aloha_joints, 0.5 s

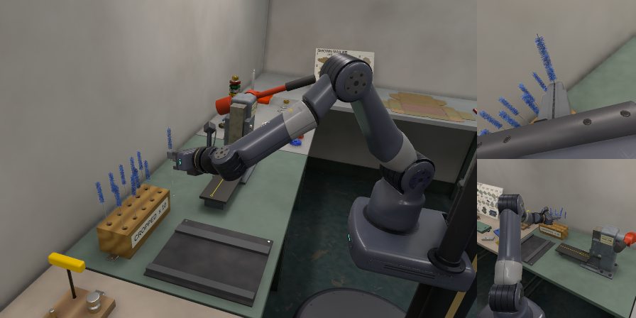R joints -29 49 74 -96 52 128, 710 155 207, 86 -43 -27, -47 -87 -14, 1. Torso joints 462. Base. Camera 330 963 660, 20 -87 -46, -96 -26 6
[-0.499, 0.850, 1.294, -1.670, 0.913, 2.241, 0.01, 0.462, 0.000, 0.000, 0.000]

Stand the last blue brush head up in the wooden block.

[-0.460, 0.949, 1.280, -2.084, 0.939, 2.389, 0.00, 0.462, 0.000, 0.000, 0.000]
